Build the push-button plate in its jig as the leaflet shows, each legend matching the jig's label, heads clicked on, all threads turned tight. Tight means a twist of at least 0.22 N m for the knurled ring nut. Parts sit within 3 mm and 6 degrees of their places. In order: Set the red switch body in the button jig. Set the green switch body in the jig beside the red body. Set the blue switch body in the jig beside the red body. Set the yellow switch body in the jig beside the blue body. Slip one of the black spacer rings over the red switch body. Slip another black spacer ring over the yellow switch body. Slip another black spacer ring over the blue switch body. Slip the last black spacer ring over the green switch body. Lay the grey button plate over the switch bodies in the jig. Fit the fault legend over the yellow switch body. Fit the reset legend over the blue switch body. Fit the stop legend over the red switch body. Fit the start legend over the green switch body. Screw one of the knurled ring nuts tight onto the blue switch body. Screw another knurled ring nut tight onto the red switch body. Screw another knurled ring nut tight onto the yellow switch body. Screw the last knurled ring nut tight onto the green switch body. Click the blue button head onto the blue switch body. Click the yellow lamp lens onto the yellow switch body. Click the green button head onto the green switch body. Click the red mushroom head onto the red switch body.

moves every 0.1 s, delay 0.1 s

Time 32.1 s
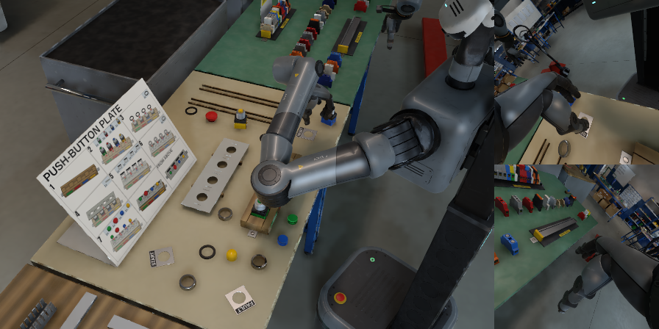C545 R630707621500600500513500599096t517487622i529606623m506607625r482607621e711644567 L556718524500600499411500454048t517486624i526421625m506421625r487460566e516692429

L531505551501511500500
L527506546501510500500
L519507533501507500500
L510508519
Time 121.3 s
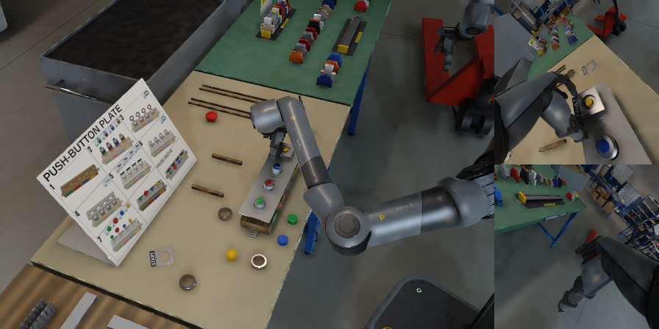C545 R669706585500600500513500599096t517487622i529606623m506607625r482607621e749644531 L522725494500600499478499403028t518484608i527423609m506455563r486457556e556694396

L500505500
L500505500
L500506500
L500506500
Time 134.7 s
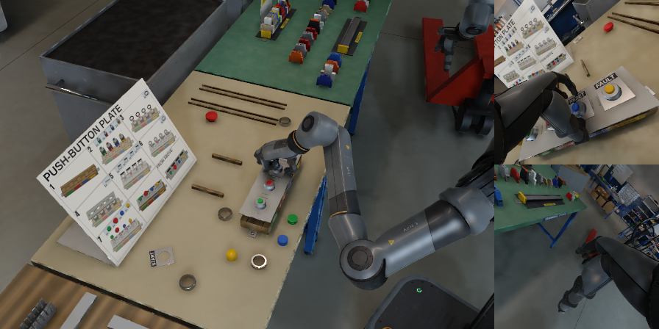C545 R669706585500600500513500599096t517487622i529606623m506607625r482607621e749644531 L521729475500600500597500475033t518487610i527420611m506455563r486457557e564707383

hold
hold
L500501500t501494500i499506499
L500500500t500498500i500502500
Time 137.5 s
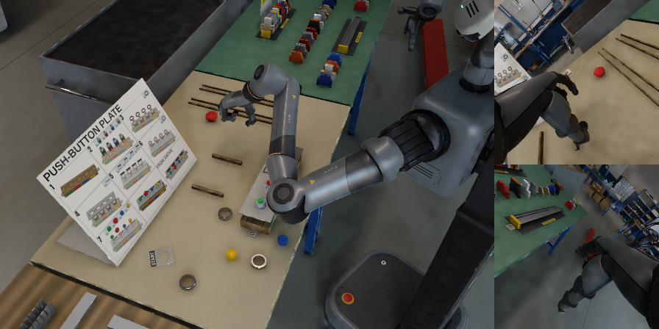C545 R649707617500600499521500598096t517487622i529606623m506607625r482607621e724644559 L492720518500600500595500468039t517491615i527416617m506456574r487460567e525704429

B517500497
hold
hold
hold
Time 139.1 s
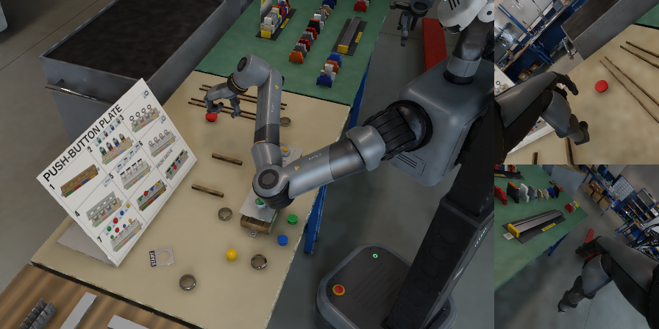C545 R644706625500600500522500597096t517487622i529606623m506607625r482607621e719644564 L479721529500600500595500470039t517491615i527416617m506456574r487460567e518704438

L446513501500493500500
L445513501500492500500
L445513501501492500500
L445513501501492501500
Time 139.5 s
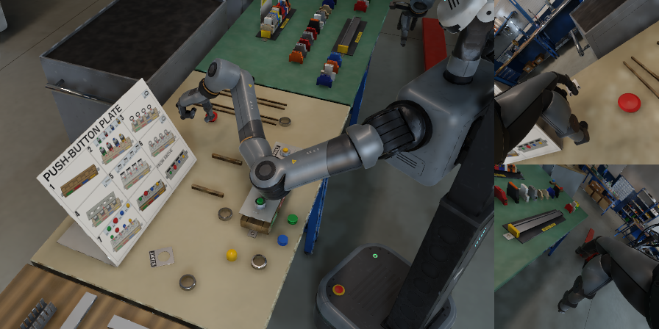C545 R644706625500600500522500597096t517487622i529606623m506607625r482607621e719644564 L457727529501600499598498480039t517491615i527416617m506456574r487460567e516702445

L446513501500492501500
L450513501500492501500
L458512501500494501500
L472511500500496502500
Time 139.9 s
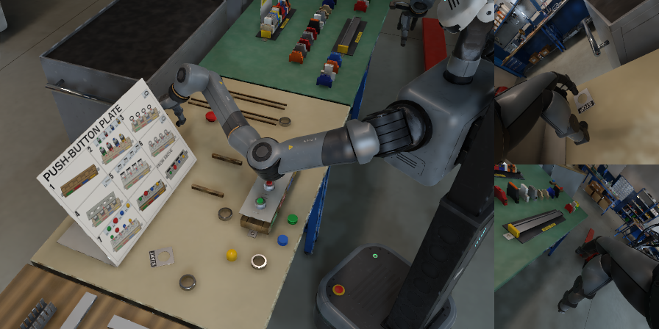C545 R644706625500600500522500597096t517487622i529606623m506607625r482607621e719644564 L434733530502600500600498492039t517491615i527416617m506456574r487460567e515698458

L485509500
L494507500501499501500
L498503500
hold
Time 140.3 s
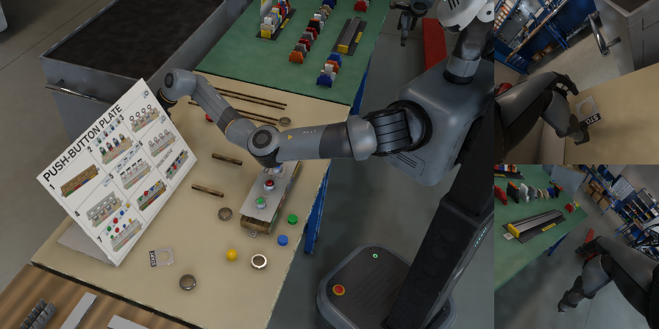C545 R644706625500600500522500597096t517487622i529606623m506607625r482607621e719644564 L426737530501600500600499496039t517491615i527416617m506456574r487460567e515696466

hold
hold
hold
L502505501500498500500
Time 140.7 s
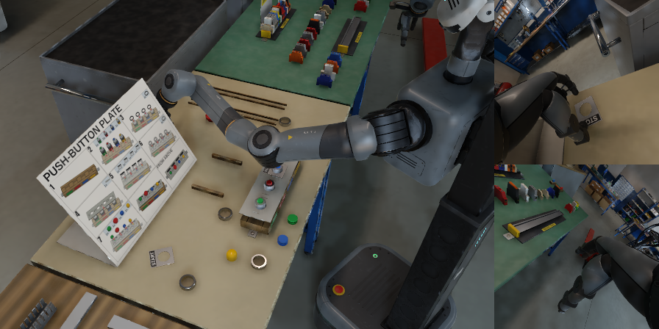C545 R644706625500600500522500597096t517487622i529606623m506607625r482607621e719644564 L426737530501600500600499496039t517491615i527416617m506456574r487460567e515696465

L504510502499497500500
L503512502
L501510501500499500500
L500508500
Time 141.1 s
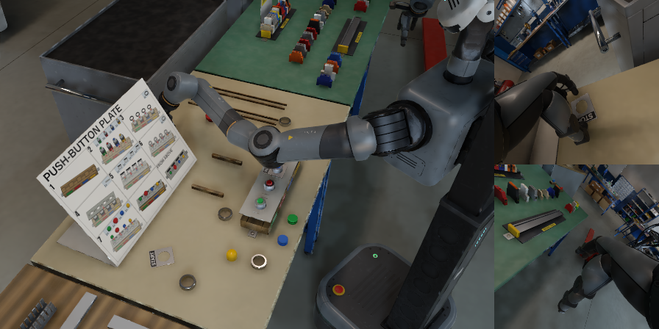C545 R644706625500600500522500597096t517487622i529606623m506607625r482607621e719644564 L427741530501600499600499499039t517491615i527416617m506456574r487460567e516698467

L500506499
L500504499
hold
hold
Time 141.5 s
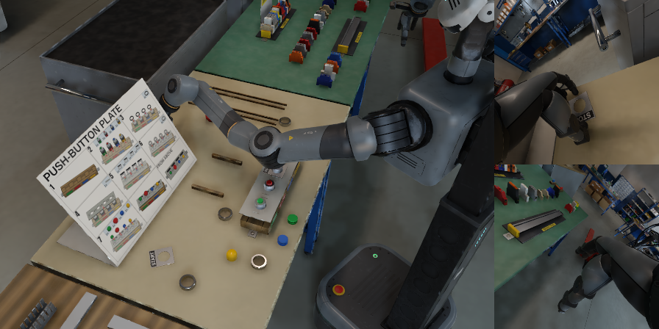C545 R645706625500600500522500597096t517487622i529606623m506607625r482607621e719644564 L427743530501600500600499499039t517491615i527416617m506456574r487460567e517699467

L500505500t500497496i500503496
L500506500t500495493i500505493
L500507500i500505493
Lt500495496i500505496
Lt500499500i500502500
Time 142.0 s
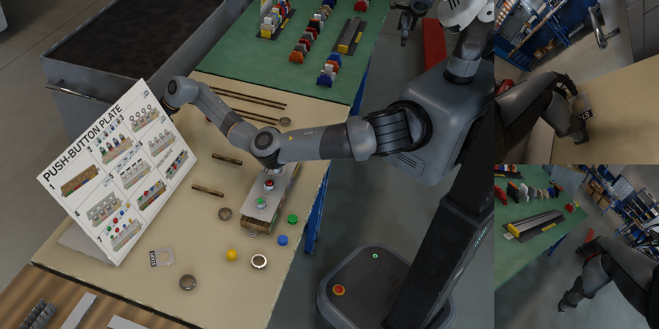C545 R644706625500600500522500597096t517487622i529606623m506607625r482607621e719644564 L427744530501600500600499499033t517487610i527420610m506456574r487460567e517699467

Lt500496500i499505500m500500499r500500499
Lt500494500i499508499m500500497r500500497
Lt500492499i499510498
Lt501492499m500500497r500500497
Lm500500497r500500497
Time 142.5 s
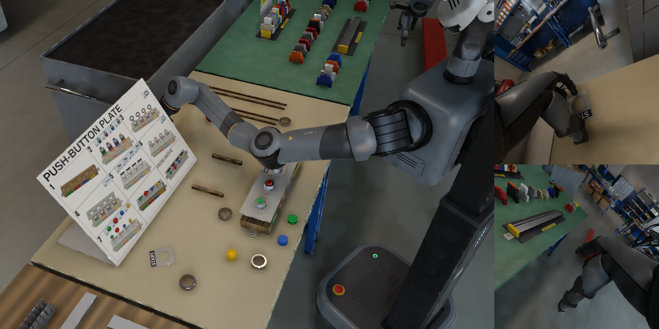C545 R644706625500600500522500597096t517487622i529606623m506607625r482607621e719644564 L427744530501600500600499499033t517487610i527420610m506456573r487460565e517699467

Lm500500497r500500497
L500500499
L500497499i499509498m500500497r500500497
L500493500
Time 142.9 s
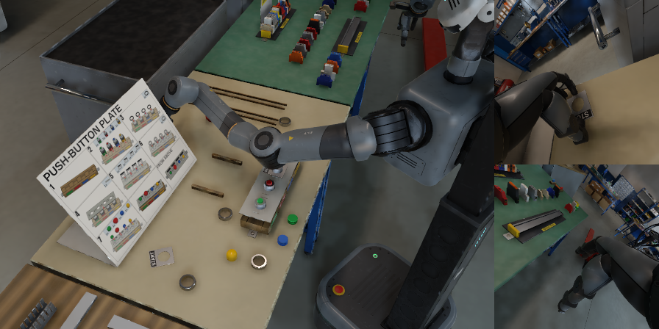C545 R644706625500600500522500597096t517487622i529606623m506607625r482607621e719644564 L427744530501600500600499499033t517487610i527420610m506456569r487460561e517699467

L501490500500501500500e497495495
L507488500500503500500m500500497r500499498
L515487499500508500500
L529489498500518500500
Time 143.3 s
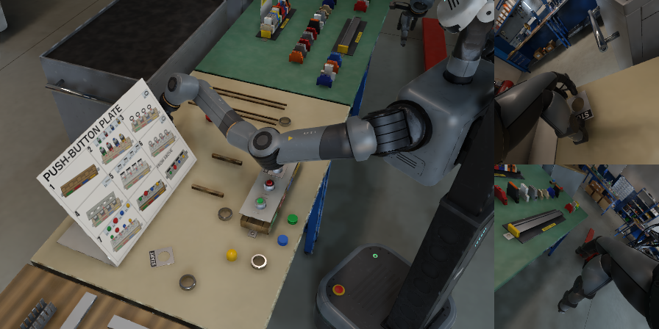C545 R644707625500600500522500597096t517487622i529606623m506607625r482607621e719644564 L428741530501600500600499498033t517487610i527420610m506456566r487460559e516698464

L542489498500529500500m500499499r500499499
L552489497500536499500
L557488497500540499500
L560489498500542499500e504492454
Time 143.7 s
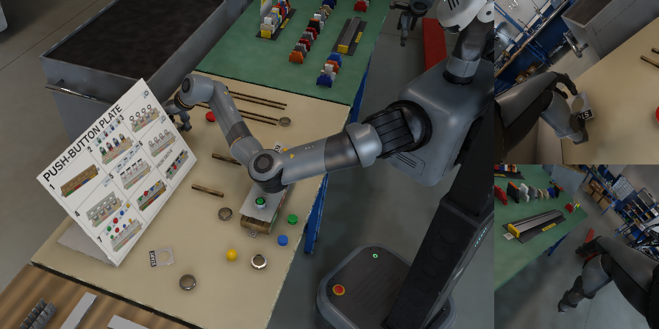C545 R644706625500600500522500597096t517487622i529606623m506607625r482607621e719644564 L445736530500600499592499460033t517487610i527420610m506455564r487458557e516701445

L561489499500543499500
L560489498500542499500
L560488497500542499500
L559488495500542499500
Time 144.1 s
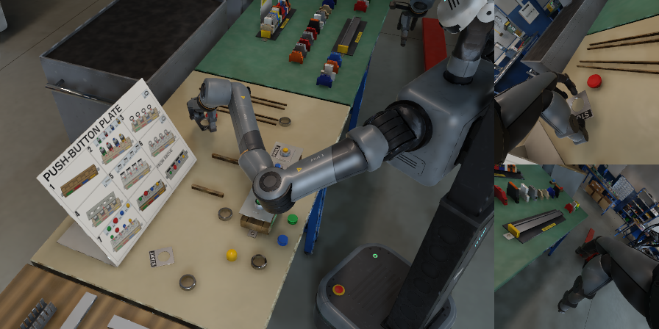C545 R644706625500600500522500597096t517487622i529606623m506607625r482607621e719644564 L470731529499600499551499414033t517487610i527420610m506455564r487458557e518698428

L557487490500543499500
L550487477500543498500
L541487463500542498500e508492479
L530487452500542499500e510494478
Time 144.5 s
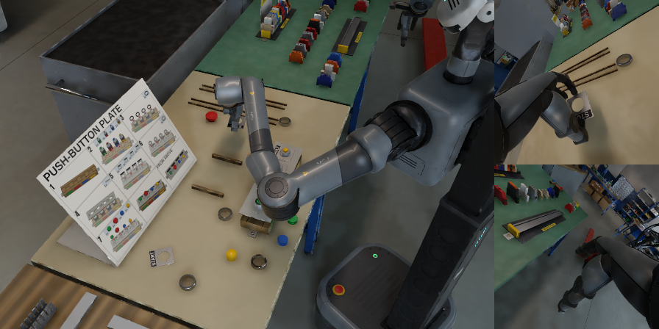C545 R644707625500600499522500597096t517487622i529606623m506607625r482607621e719644564 L494726524499600499491499400033t517487610i527420610m506455564r487458557e520693419

L520487444499543499500e510495480
L515488443499542499500
L514488443499542499500
L514488441499543499500e508490485
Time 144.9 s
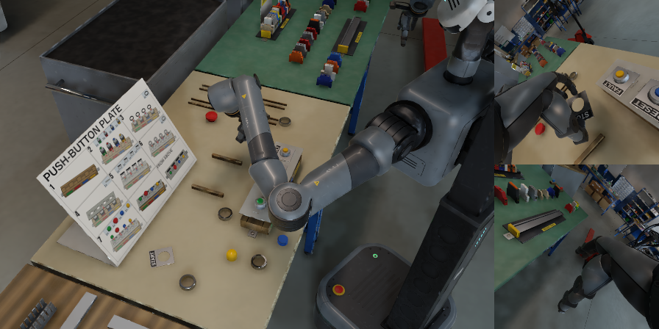C545 R644706625500600500522500597096t517487622i529606623m506607625r482607621e719644564 L505720502498600499435498424033t517487610i527420610m506455564r487458557e525691409

L513488441499543499500e509472479
L514489441499542499500e511460477
L514492442499541499500e514460479
Re500497499 L513502450499538499500e514471482
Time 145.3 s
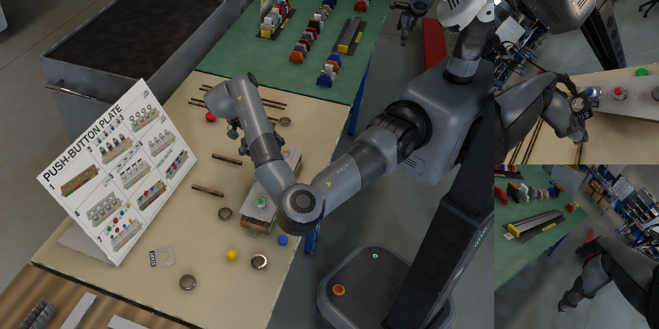C545 R644706625500600500522500597096t517487622i529606623m506607625r482607621e719644564 L511715477498600501403498477033t517487610i527420610m506455564r487458557e530681400

L510512462499532499500e511479487
Re501503500 L505517478498521499500e506482494
L501516492499510500500e501481500
L499510499e500485501
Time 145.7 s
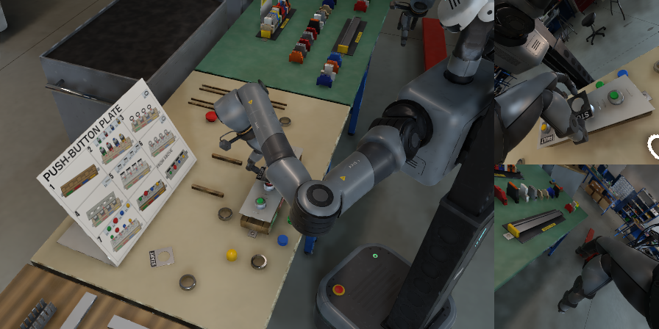C545 R644706625500600500522500597096t517487622i529606623m506607625r482607621e719644564 L516718461499600501402499521033t517487610i527420610m506455564r487458557e535672394

L499504500e499491502
Le499495502
hold
hold
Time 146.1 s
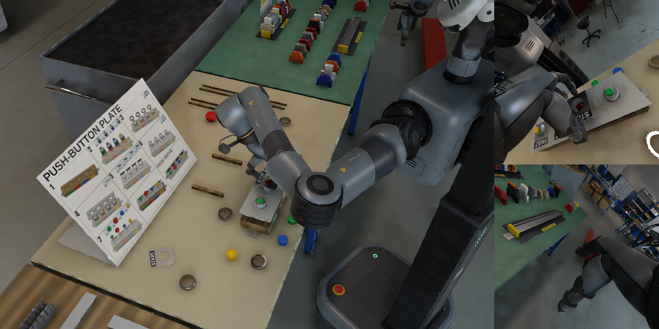C545 R644706625500600500522500597096t517487622i529606623m506607625r482607621e719644564 L516722461499600500403499526033t517487610i527420610m506455564r487458557e535667395

L500500500500500500500
Lt503492498i499509498r500499500
hold
hold
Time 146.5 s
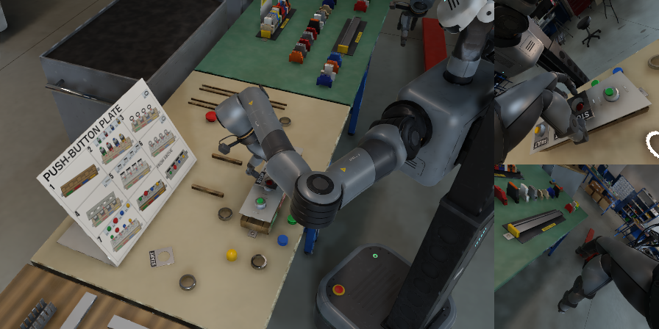C545 R644706625500600500522500597096t517487622i529606623m506607625r482607621e719644564 L516722460499600500403499526033t517487610i527420610m506455564r486458557e535667395

L500500500500499500500
L499501502500498500500
L499503502500497499500
L499504501
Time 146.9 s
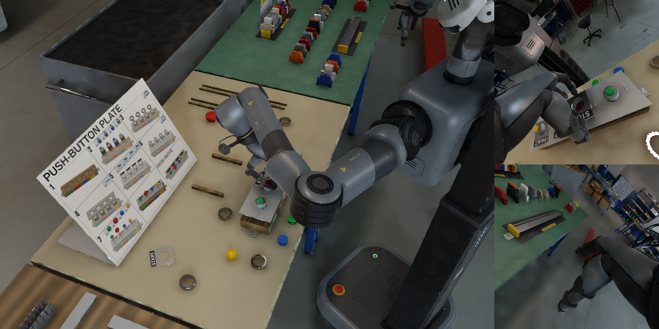C545 R644706625500600500522500597096t517487622i529606623m506607625r482607621e719644564 L515722461499600500403499524033t518487610i527420611m506455564r486457557e535667395

L500504500
L500505500
L500505500
L500505500t500492499
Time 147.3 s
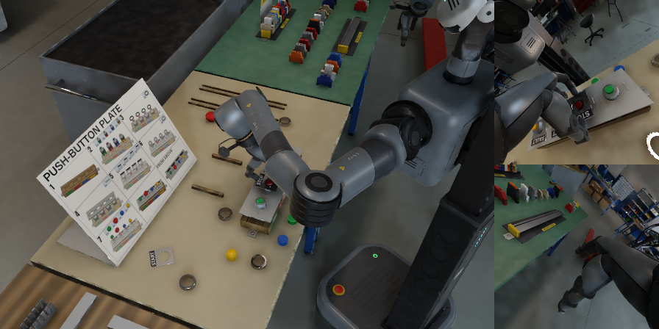C545 R644706625500600500522500597096t517487622i529606623m506607625r482607621e719644564 L515724461500600500403500523033t518487610i527420611m506455564r486457557e535666395

L500505500
L500505500
L500505500
L500506499
